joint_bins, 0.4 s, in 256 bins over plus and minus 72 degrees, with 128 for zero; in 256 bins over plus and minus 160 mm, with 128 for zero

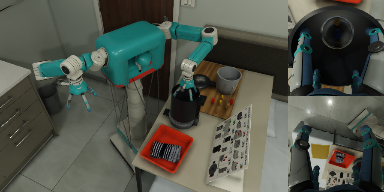R joints 54 105 -22 102 -66 115 114, 321 -495 450, 0 0 -100, 0 100 0, 126, tips 0 -73 123, 72 0 123, 0 72 123, -72 0 123. L joints 94 41 -83 99 -82 81 -32, 444 99 239, 1 1 -100, -29 -96 -1, 126, tips 0 80 118, 75 0 123, 0 -71 125, -75 0 123. Torso joints 496. Base. Camera 1149 -697 1239, -59 40 -70, 59 81 -3

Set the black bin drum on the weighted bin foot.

128 128 128 128 128 128 128 255 128 128 128 128 128 128 128 128 128 128 128 128 128 128 128 127 128 128 127 255 128 128 129 128 128 128 128 128 129 128 128 128 128 128 128 128
